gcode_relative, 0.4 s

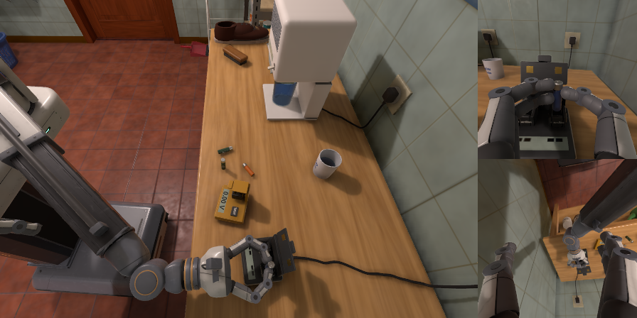R 439 -253 288, 23 -5 -97, 9 100 -3, 126, tips 0 -75 146, 12 74 147, -12 74 147. L 812 -174 85, 99 16 -1, 16 -99 -1, 8, tips 0 13 129, 12 -12 130, -12 -11 130. Camera 738 -251 589, -2 56 -83, 100 6 2

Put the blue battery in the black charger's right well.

T2 G91 G1 X-0.4 Y-1.0 Z-4.8 A0.0 B-0.4 C0.0 S0.0
